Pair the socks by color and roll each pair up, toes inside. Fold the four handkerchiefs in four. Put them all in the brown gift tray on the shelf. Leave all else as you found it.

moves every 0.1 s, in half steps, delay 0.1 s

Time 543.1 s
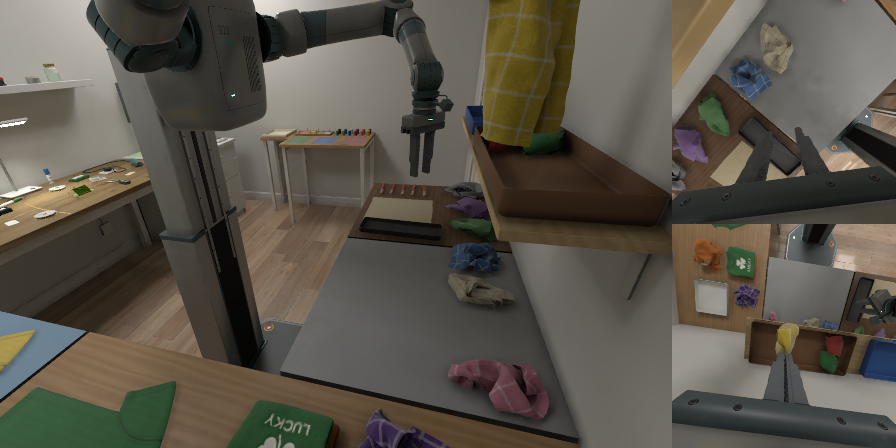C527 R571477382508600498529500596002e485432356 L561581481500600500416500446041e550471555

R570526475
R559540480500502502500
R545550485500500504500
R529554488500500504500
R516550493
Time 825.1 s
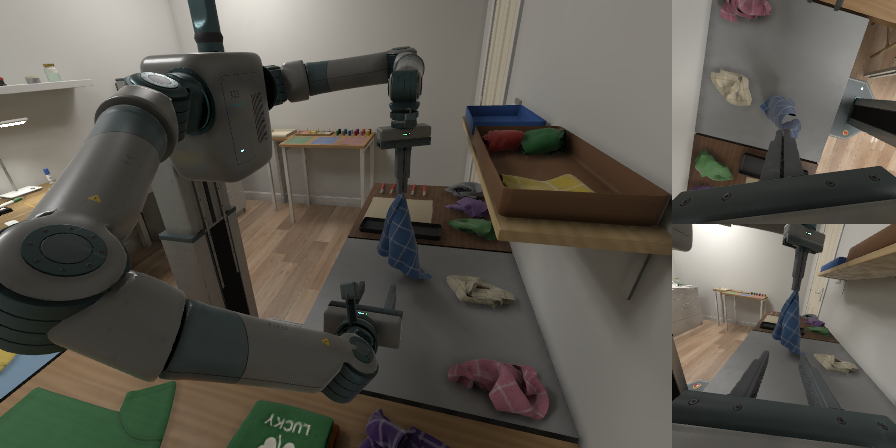C527 R516611387529526592595499470055e429542311 L540581453501600500400501492002e553505536

L469438458500518502500
L469444454500520500500
L471448456500522500500
L473456460500520500500
L480466469500514500500
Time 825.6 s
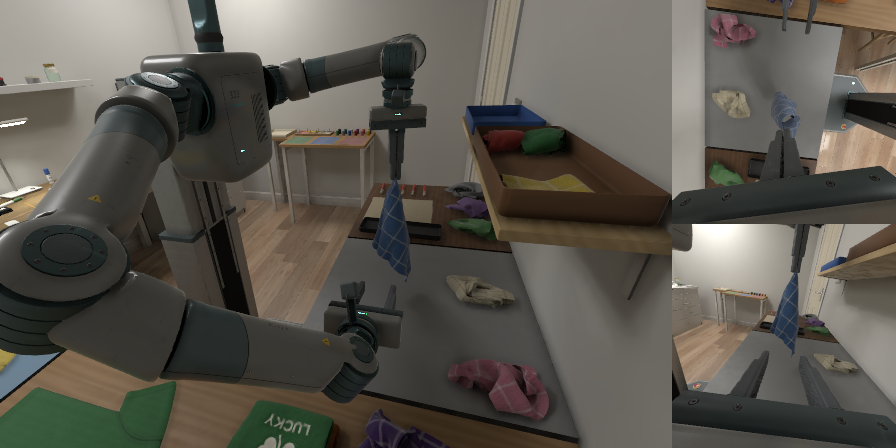C527 R516611386529526592596499470055e429542311 L534569444500600500400500507002e553498525

L487478481498510500500
hold
hold
L498498502
hold
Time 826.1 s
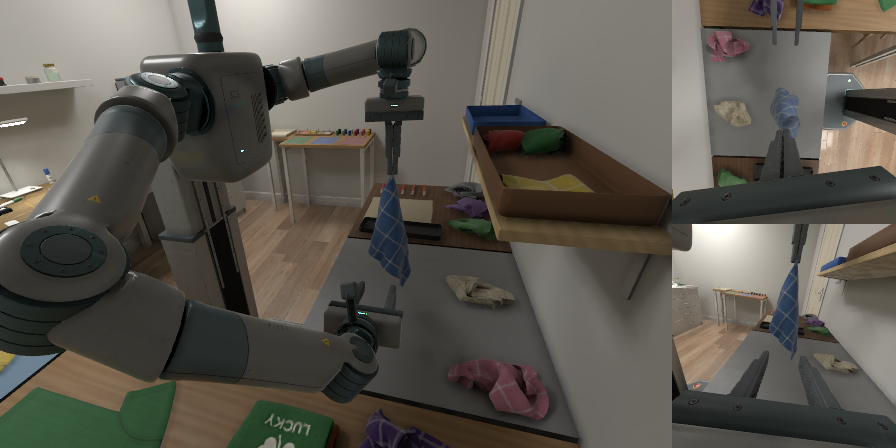C527 R516611387529526592595499470055e429542311 L532565440500600500401500512002e552496523

hold
hold
hold
L498498504
hold
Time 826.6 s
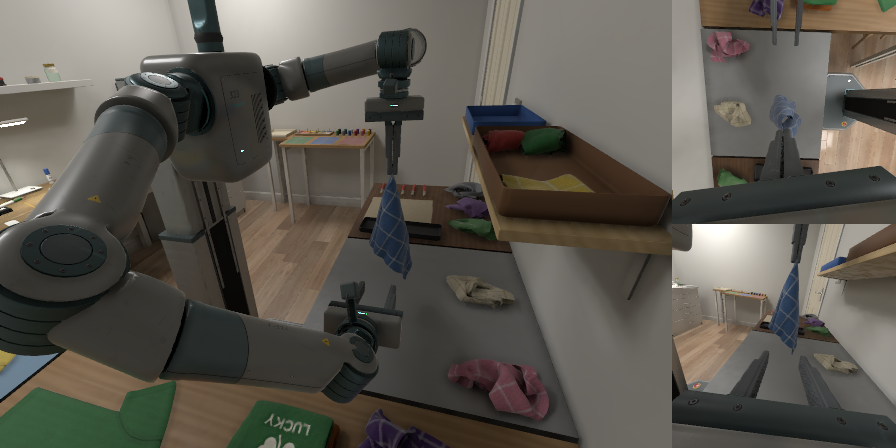C527 R516611386529526592595499470055e429542311 L532565440500600500401500512002e552496523

hold
hold
hold
hold
hold
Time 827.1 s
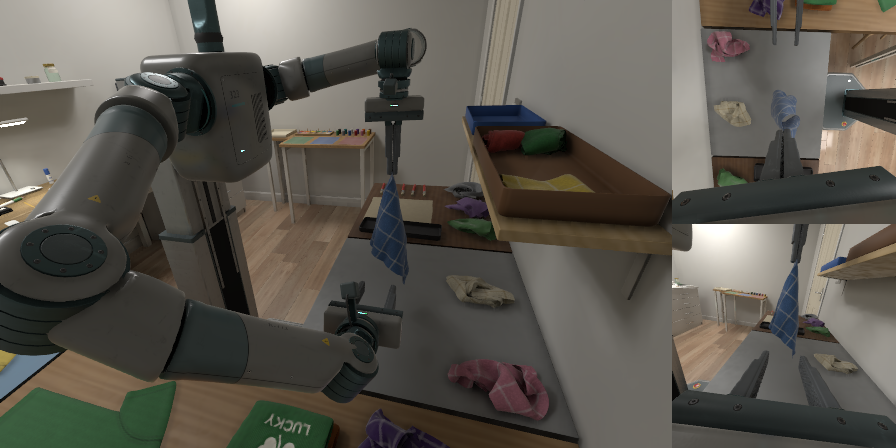C527 R516611386529526592595499470055e429542311 L532565440500600500401500512002e552496523

hold
hold
hold
hold
hold
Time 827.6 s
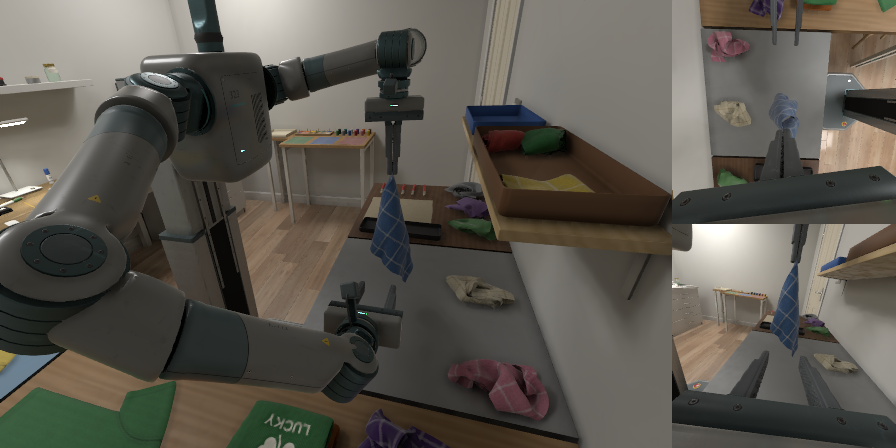C527 R516611386529526592595499470055e429542311 L532565440500600500401500512002e552496523

hold
hold
hold
hold
hold
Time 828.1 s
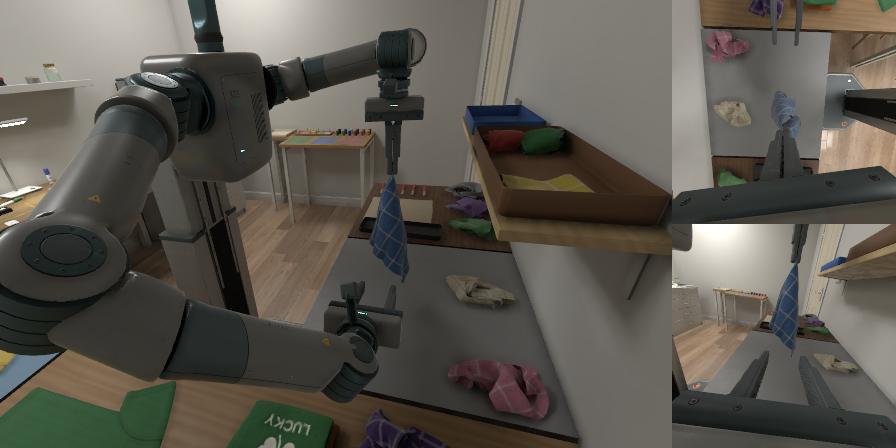C527 R516611387529526592595499470055e429542311 L532565440500600500401500512002e552496523

hold
hold
hold
hold
hold
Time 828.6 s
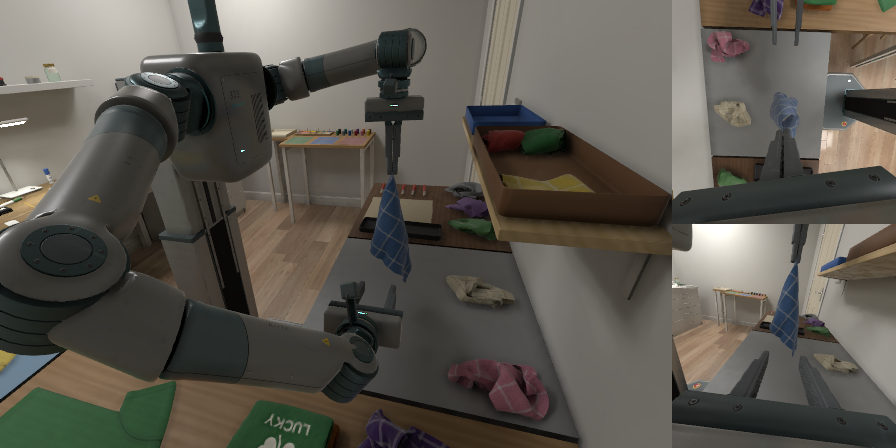C527 R516611387529526592595499470055e429542311 L532565440500600500401500512002e552496523

hold
hold
hold
hold
hold
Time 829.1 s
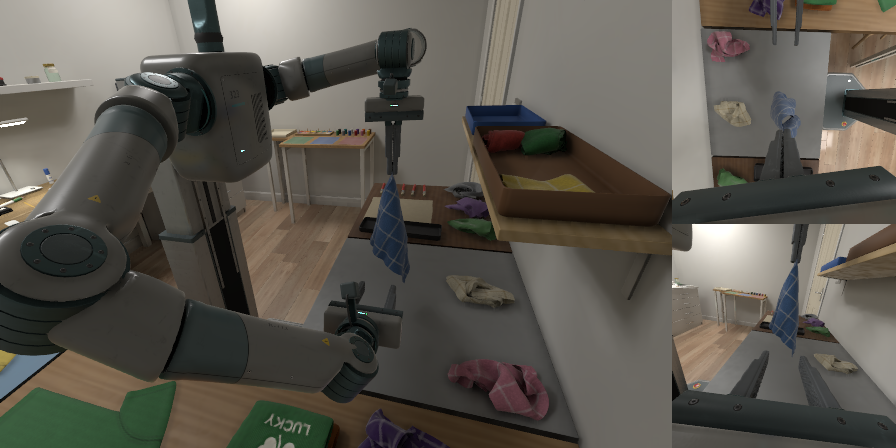C527 R516611387529526592595499470055e429542311 L532565440500600500401500512002e552496523

hold
hold
hold
hold
hold
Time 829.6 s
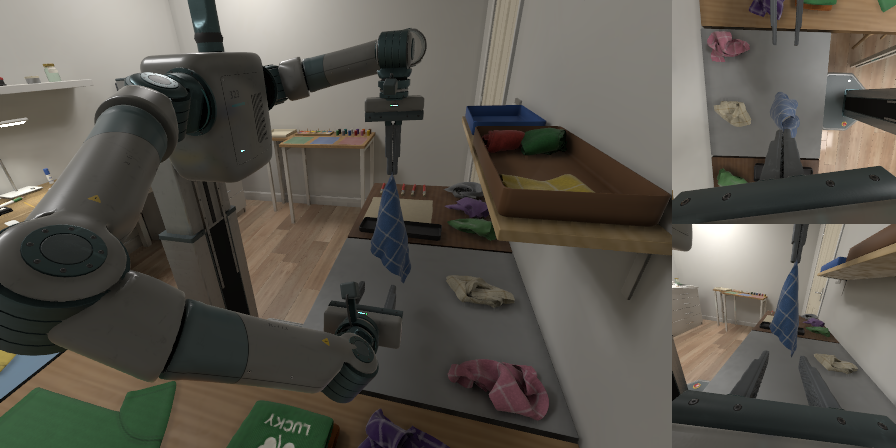C527 R516611387529526592595499470055e429542311 L532565440500600500401500512002e552496523

hold
hold
hold
hold
hold
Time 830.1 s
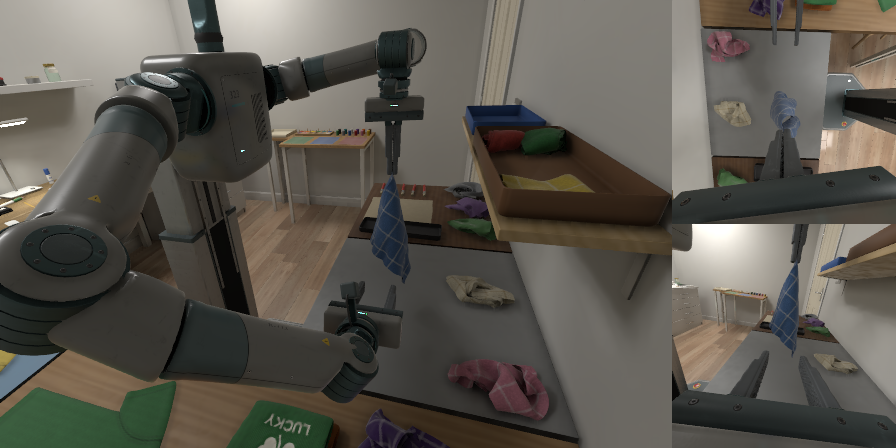C527 R516611387529526592595499470055e429542311 L532565440500600500401500512002e552496523

hold
hold
hold
hold
hold
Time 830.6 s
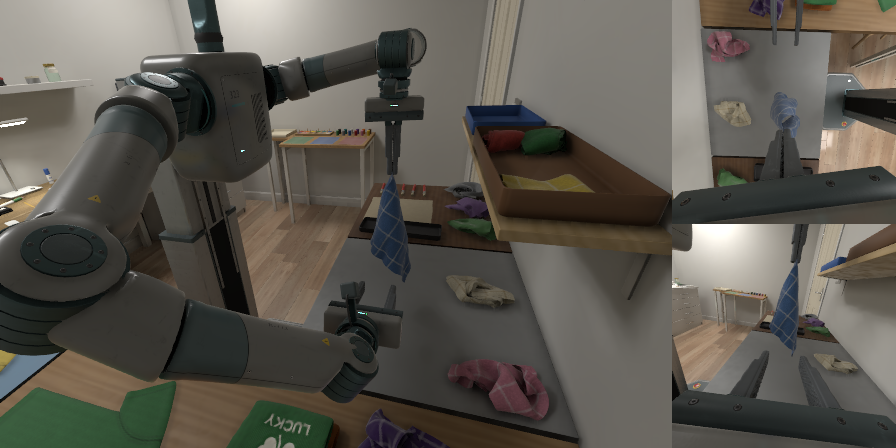C527 R516611387529526592595499470055e429542311 L532565440500600500401500512002e552496523

hold
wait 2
L498498502500498500500
R500498504 L498498502500494500500
L498498504500488500500
R500498506 L498498504500482500500
